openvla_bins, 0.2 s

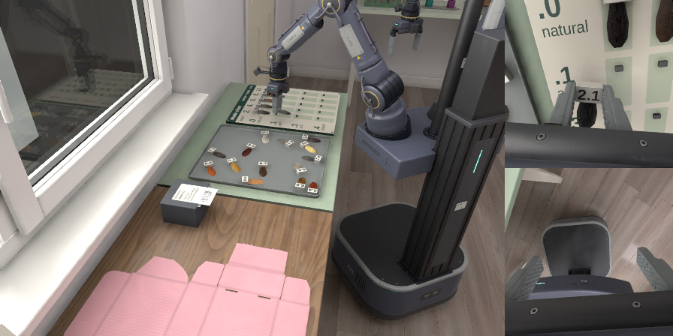R 629 -498 1703, 0 82 57, 94 -21 28, 110. L 100 -243 1652, 1 82 57, 44 -51 74, 29. Base. Camera 815, 0 -82 -58

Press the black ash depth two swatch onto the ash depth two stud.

128 128 128 128 128 128 255 129 120 152 128 105 112 45 128 128 128
